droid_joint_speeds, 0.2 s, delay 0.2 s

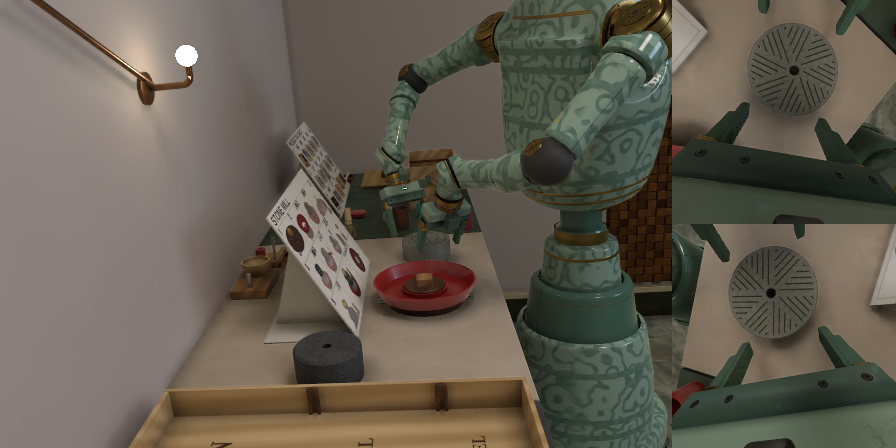R joints 54 66 -94 106 95 -46 -45, 331 -268 58, -1 42 -91, 100 -1 -1, 92. L joints 54 5 -95 86 67 -65 14, 329 -127 57, 1 -42 -91, -100 0 -1, 92. Torso joints 365. Base. Camera 1060 1215 603, -31 -90 -30, -93 36 -10

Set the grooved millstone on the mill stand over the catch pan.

[-0.06, -0.13, -0.01, -0.08, -0.12, 0.07, 0.04, 0.16, -0.04, -0.11, -0.04, -0.20, -0.04, 0.11, -0.07, 0.16, 0.000, 0.000, 0.000, 0.00]
